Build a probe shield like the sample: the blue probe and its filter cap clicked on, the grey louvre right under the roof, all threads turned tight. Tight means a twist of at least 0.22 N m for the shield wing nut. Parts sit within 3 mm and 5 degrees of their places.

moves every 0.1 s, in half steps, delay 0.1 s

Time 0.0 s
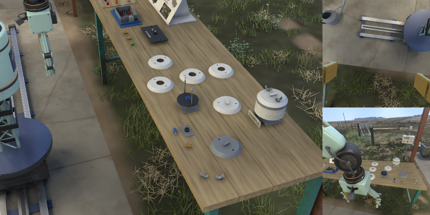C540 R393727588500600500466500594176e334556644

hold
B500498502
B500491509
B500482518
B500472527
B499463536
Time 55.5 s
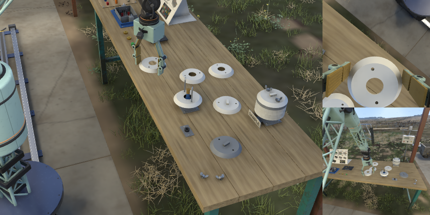C540 R493773653499600501420498560127e429592633

R568454432497468496500
R570454431497468496500
R570454429498466498500
R570456429500466498500
R572468429500468498500
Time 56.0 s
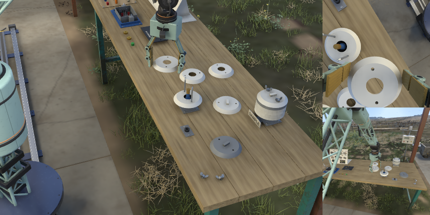C540 R511760634499600501405499531127e432591619

R573488425497466496500
R570512429497468496500
R563524437499472496500
R553530447499476496500
R541528459497480496500
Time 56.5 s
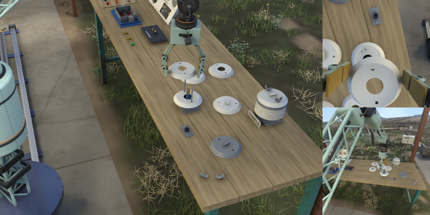C540 R530758615498600501400498500127e441599608

R527526472497488496500
R512524488
R504520499499498496500
hold
hold
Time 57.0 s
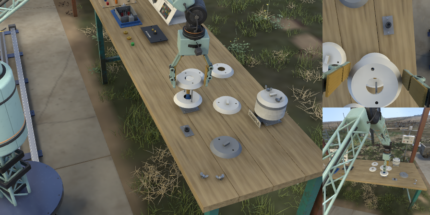C540 R537765608499600500401499490127e446605604

hold
hold
R498502500
R498506500
R500510500
R500510500
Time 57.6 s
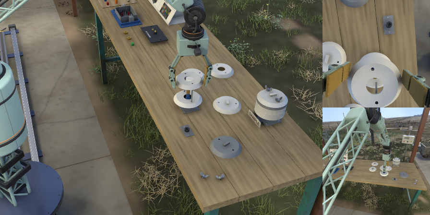C540 R537766609500600500401500489127e446605605

R500510500
R500508500
R500508502
hold
R500500500
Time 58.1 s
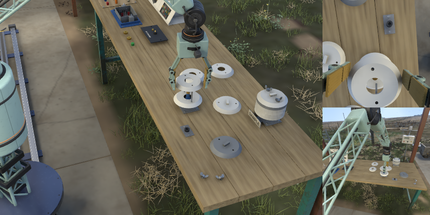C540 R537768609500600500401500490127e447606605

hold
hold
R500514500
R500528500
R500542500
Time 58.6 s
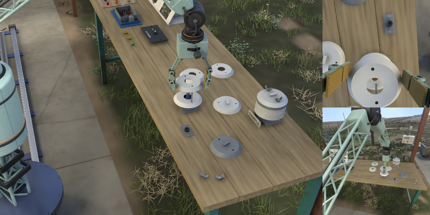C540 R537770609500600500401500490127e447607605

R500546500
R500546500
R500548500
R500542500
R500534500
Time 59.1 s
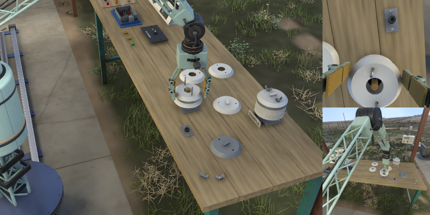C540 R537782609500600500401500490127e452614605

R500526500
R500518500
hold
R500502500
hold
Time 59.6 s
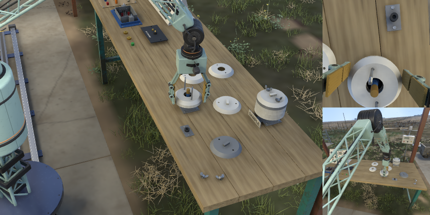C540 R537787609500600500401500490127e455618605

hold
R500502500500500500515
hold
hold
hold
R501492504
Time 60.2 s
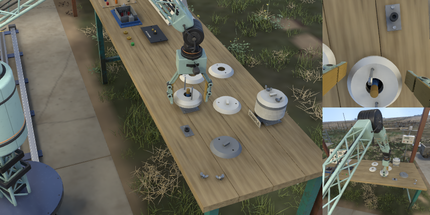C540 R537788609500600500401500490142e455618605

R502478508
R505468527
R511472557
R516484584498502502500
R518492601498506502500
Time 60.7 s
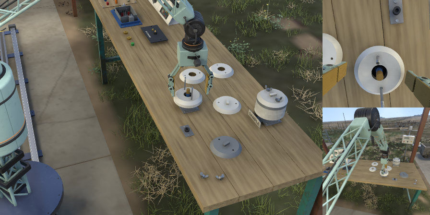C540 R538782618500600500401500490142e453615609

R519498606500512500500
R519506608502516498500
R521514606502520498500
R521520606502520500500
R521518608502520500500
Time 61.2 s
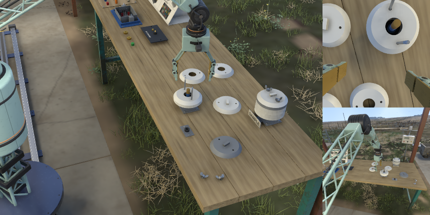C540 R544783647499600499400499504142e455622627

R521516608502520498500
R519516608502520498500
R519518606502520498500
R519518600504520497500
R518516592504518497500
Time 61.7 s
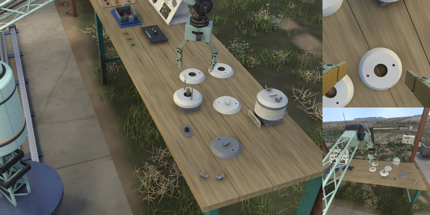C540 R549787676499600498403499524142e457635644

R515512579504516497500
R513512565504512497500
R508514543504508497500
R506518521
R503514504
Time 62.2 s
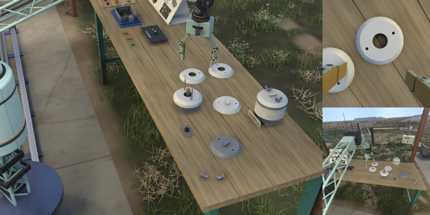C540 R552791694499600499407500535142e458647656

R500508500
hold
R500500500500500500500
hold
hold
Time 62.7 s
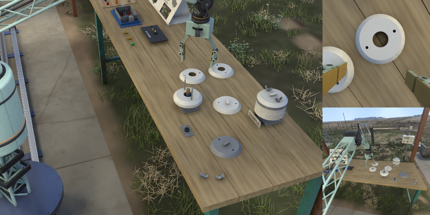C540 R552793694500600500406500535142e458648656

R500508498500500500460
R500514498500500500460
R499520496500500500460
R498516492500502500460
R497508484502506500460
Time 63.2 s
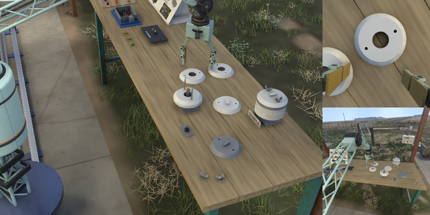C540 R552796693500600500406500535121e459649656

R497502476502510500460
R501498471500518500460
R503500471500528500469
R501502465500532500500
R498504458498534500500
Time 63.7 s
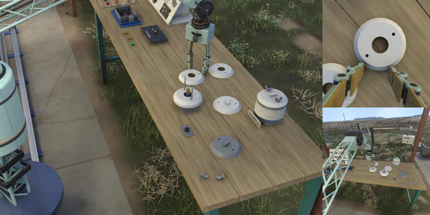C540 R552796686500600500414500551060e459647652

R491506453498536500500
R482504449500536500500
R470504443500536500500
R459502437500534502500
R447500435498532502500
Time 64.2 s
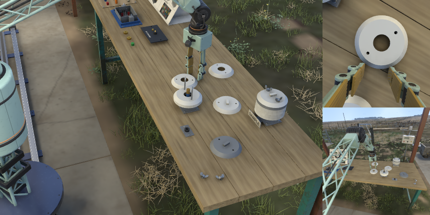C540 R547797673500600501436500577061e459640645

R437500437498528500500
R428500443498524500500
R422502444498520502500
R421502448499514504500
R419498452499512504500
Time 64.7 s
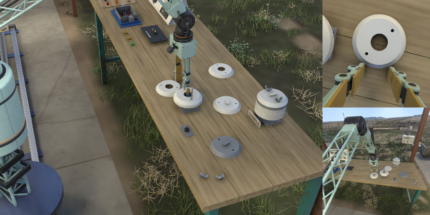C540 R529797656501600501456500590061e454624636

R423500458499512504500
R428502465499508504500
R437500471496506503500
R449502477496504503500
R467500486499502504500
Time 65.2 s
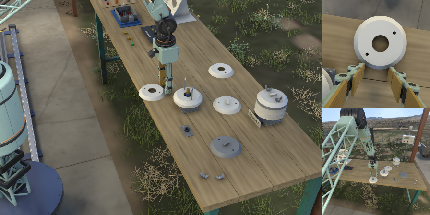C540 R509796646502600501464500593060e448613631

R478502490499502504500
R489502496
hold
hold
hold
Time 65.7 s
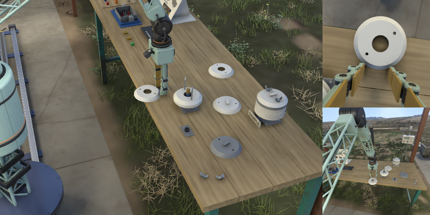C540 R505796644500600500465500594060e446610630

R493500497
R485500495
R482500493
R487502494
R491502498
